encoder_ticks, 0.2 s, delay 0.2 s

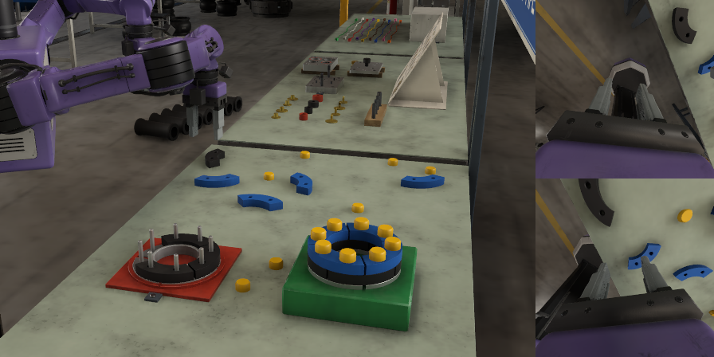R joints 103 16 81 90 71 103 -11, 476 13 115, -1 -1 -100, 79 -62 0, 56. L joints 143 68 58 133 79 111 39, 355 229 193, 0 -1 -100, 26 -97 1, 44. Torso joints 721. Base. Camera 198 -1514 595, 25 90 -36, 96 -27 0
3222,2226,2970,3072,2854,3220,1921,56,3671,2821,2709,3558,2951,3306,2488,44,721,0,0,2048

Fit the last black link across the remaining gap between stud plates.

3157,1979,2942,2772,2863,3176,1729,56,3803,3087,2593,3524,2630,3616,2087,44,721,0,0,2048
